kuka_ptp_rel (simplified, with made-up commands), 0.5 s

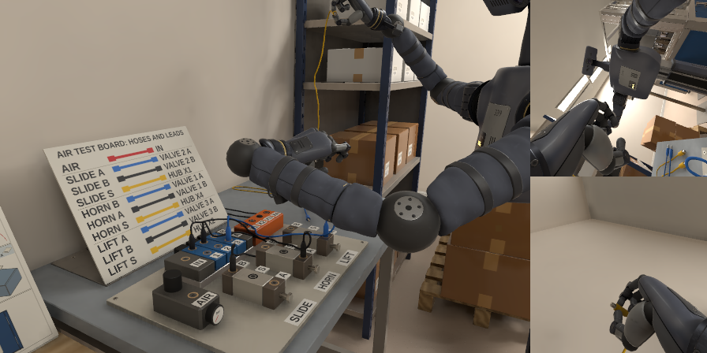R joints 91 88 -46 112 100 -24 -11, 495 -349 1430, 92 24 -30, 19 40 90, 0, tips 18 35 106, 19 55 107, 6 45 63, -10 43 56, -22 41 51. L joints 59 24 -43 66 145 -115 -109, 460 88 1054, -39 -76 -52, 76 5 -64, 12, tips 18 -28 107, 17 -67 108, 6 -44 74, -10 -41 66, -21 -39 59. Torso joints 676. Base. Camera 448 938 1251, 18 -95 -25, -98 -19 0

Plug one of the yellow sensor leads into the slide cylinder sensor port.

; hold
